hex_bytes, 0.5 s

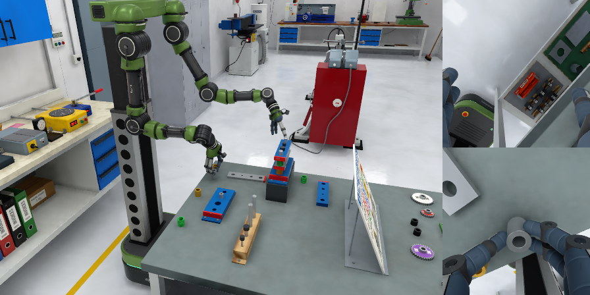R -45 853 1509, 0 100 0, -67 0 -74, 17, tips 0 -17 145, 12 16 146, -12 18 147. L 327 780 1787, 21 97 -10, 30 -17 -94, 126, tips 0 75 145, 12 -74 147, -12 -74 147. Base. Camera 1760, -1 43 90, 100 1 0

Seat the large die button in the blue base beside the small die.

A49A626697CE82683FFBD80082B7E98007CA7F08007CC7E9800800800800800800000800800800800800800800800800800800800
